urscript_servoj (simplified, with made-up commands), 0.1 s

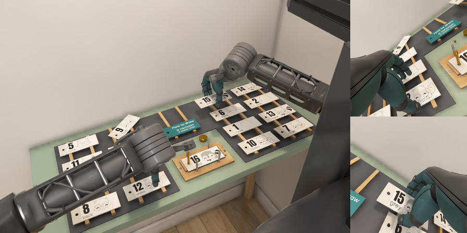R joints 59 24 -52 75 36 -69 32, 712 -142 885, 3 1 -100, 99 11 3, 48, tips 15 15 125, 24 77 125, 6 78 125, -10 40 64. L joints 64 49 -78 128 34 -90 83, 478 139 885, 3 1 -100, -99 -14 -3, 62, tips 15 -8 125, 24 -85 126, 7 -85 126, -10 -40 66. Torso joints 365. Base. Camera -22 193 1469, 75 -20 -63, -31 -95 -6
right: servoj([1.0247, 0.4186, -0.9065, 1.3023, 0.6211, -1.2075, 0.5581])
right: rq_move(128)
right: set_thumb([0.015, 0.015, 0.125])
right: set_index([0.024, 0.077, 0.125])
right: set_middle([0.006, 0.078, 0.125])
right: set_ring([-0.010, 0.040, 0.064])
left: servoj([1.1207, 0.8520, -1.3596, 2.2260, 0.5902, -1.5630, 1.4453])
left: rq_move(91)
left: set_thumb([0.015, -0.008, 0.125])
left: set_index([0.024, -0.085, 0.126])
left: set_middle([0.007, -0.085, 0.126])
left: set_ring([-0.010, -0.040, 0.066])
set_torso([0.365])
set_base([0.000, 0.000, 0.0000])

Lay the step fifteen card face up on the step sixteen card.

right: servoj([0.9737, 0.4526, -0.9127, 1.5179, 0.5792, -1.3263, 0.6775])
right: rq_move(168)
right: set_thumb([0.015, 0.018, 0.125])
right: set_index([0.024, 0.076, 0.125])
left: servoj([1.0947, 0.8961, -1.3674, 2.2373, 0.5690, -1.5261, 1.4391])
left: rq_move(90)
left: set_ring([-0.010, -0.040, 0.065])
set_base([0.000, 0.000, -0.0001])
